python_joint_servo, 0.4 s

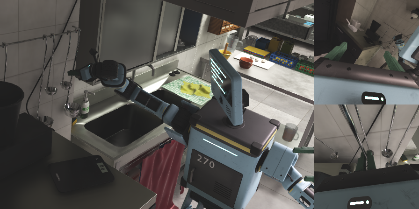R joints 147 77 -98 96 -152 112 57, 355 -692 224, 18 -91 -38, -98 -20 1, 6. L joints 46 70 39 121 -57 75 20, 274 345 257, 63 -77 -7, -74 -62 26, 110. Torso joints 507. Camera 1466 417 936, -77 -44 -46, -56 81 17
right.servo_j([2.573, 1.353, -1.703, 1.674, -2.659, 1.961, 0.994])
right.gripper.move(0.006)
left.servo_j([0.809, 1.216, 0.674, 2.113, -1.003, 1.316, 0.349])
left.gripper.move(0.110)
torso.move(0.507)

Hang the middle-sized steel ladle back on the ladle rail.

right.servo_j([2.504, 1.399, -1.712, 1.480, -2.775, 1.843, 0.997])
right.gripper.move(0.000)
left.servo_j([0.809, 1.216, 0.676, 2.113, -1.003, 1.318, 0.349])
